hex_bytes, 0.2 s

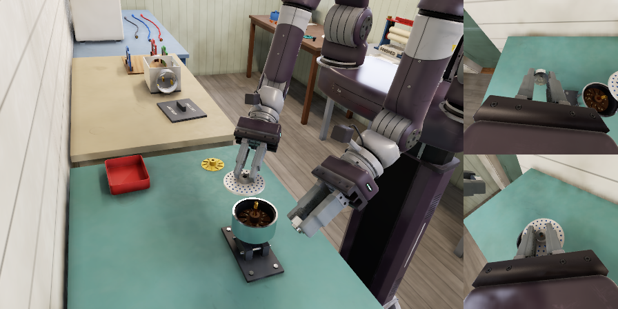R 53 419 607, -27 57 -77, -94 -1 33, 23. L 139 385 426, -69 58 -43, -36 25 90, 27. Base. Camera 620, 3 52 85, 100 -6 0

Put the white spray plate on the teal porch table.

741A047837F17FA80DFFF800800800800800800FD9800800800
